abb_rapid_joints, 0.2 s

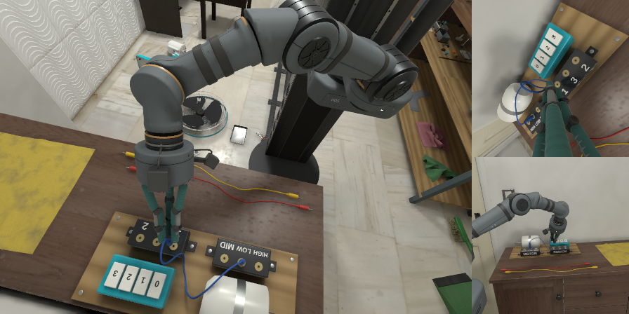R joints -5 66 59 54 21 71 -84, 633 -381 106, 59 11 -80, -17 -95 -26, 14. Torso joints 705. Camera 709 -266 594, -52 -3 -85, -20 98 9
MoveAbsJ [-5.2,65.7,58.8,54.1,20.9,71.4,-83.8], vmax, fine, tool0;
g_MoveTo 13.8;
Set_torso [704.8];

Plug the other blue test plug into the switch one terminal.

MoveAbsJ [-6.3,67.4,59.3,55.1,22.2,70.7,-85.3], vmax, fine, tool0;
g_MoveTo 0.2;
